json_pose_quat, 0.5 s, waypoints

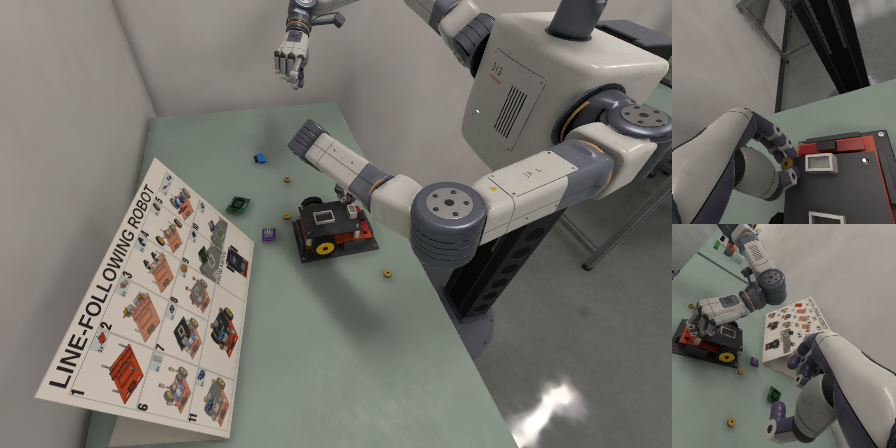R 516 -282 257, 13 32 -94, 35 87 34, 27, tips 17 18 106, 16 76 107, 6 44 74, -10 40 66, -22 39 59. L 438 -40 86, 0 -1 -100, 90 44 0, 9, tips 17 -33 124, 24 -56 125, 6 -59 125, -10 -43 56, -22 -42 51. Base. Camera 646 549 657, -20 -65 -73, -97 25 4
{"right": {"position": [0.516, -0.282, 0.257], "rotation": [0.032, 0.186, 0.967, 0.170], "gripper": 0.027, "thumb": [0.017, 0.018, 0.106], "index": [0.016, 0.076, 0.107], "middle": [0.006, 0.044, 0.074], "ring": [-0.010, 0.040, 0.066], "little": [-0.022, 0.039, 0.059]}, "left": {"position": [0.438, -0.040, 0.086], "rotation": [0.004, 0.531, 0.847, -0.003], "gripper": 0.009, "thumb": [0.017, -0.033, 0.124], "index": [0.024, -0.056, 0.125], "middle": [0.006, -0.059, 0.125], "ring": [-0.010, -0.043, 0.056], "little": [-0.022, -0.042, 0.051]}, "base": [0.000, 0.000, 0.000]}

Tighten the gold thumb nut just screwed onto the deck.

{"right": {"position": [0.517, -0.283, 0.257], "rotation": [0.031, 0.188, 0.967, 0.172], "gripper": 0.028, "ring": [-0.010, 0.040, 0.065], "little": [-0.021, 0.039, 0.059]}, "left": {"position": [0.437, -0.042, 0.086], "rotation": [0.000, 0.899, 0.438, -0.001], "gripper": 0.000, "thumb": [0.013, -0.049, 0.118], "index": [0.023, -0.051, 0.123], "middle": [0.006, -0.051, 0.122], "ring": [-0.011, -0.043, 0.056], "little": [-0.021, -0.041, 0.052]}}
